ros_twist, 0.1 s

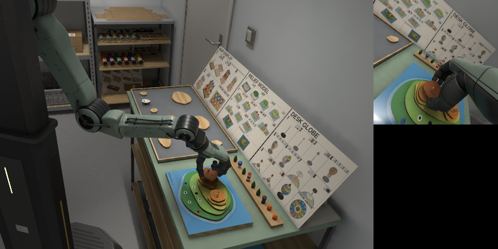R 122 -616 95, 1 1 -100, 50 -87 0, 50, tips 20 20 149, 31 89 150, 8 89 149, -13 51 68. Base. Camera -837 -657 904, 83 13 -54, 21 -97 8

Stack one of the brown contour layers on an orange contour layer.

twist: {linear: {x: -0.001, y: 0.003, z: -0.029}, angular: {x: 0.00, y: 0.00, z: 0.00}}
gripper: {position: 0.035}
thumb: {thumb_x: 0.000, thumb_y: 0.000, thumb_z: 0.000}
index: {index_x: 0.000, index_y: 0.000, index_z: 0.000}
middle: {middle_x: 0.000, middle_y: 0.000, middle_z: 0.000}
ring: {ring_x: 0.000, ring_y: 0.000, ring_z: 0.000}
cmd_vel: {linear: {x: 0.000, y: 0.000}, angular: {z: 0.00}}
